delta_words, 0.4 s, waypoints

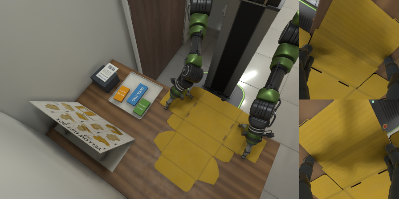R 72 960 483, 5 100 2, 91 -5 42, 126, tips 0 -75 145, 12 74 147, -12 74 147. L 366 959 259, 0 100 5, -16 5 -99, 126, tips 0 76 145, 12 -74 147, -12 -74 147. Base. Camera 979, -8 88 46, 100 9 0

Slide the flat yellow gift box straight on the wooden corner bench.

R right 8 down 1 away 18 ccw 4t500501500 L right 21 down 1 away 36 ccw 3t500498501 B500500500
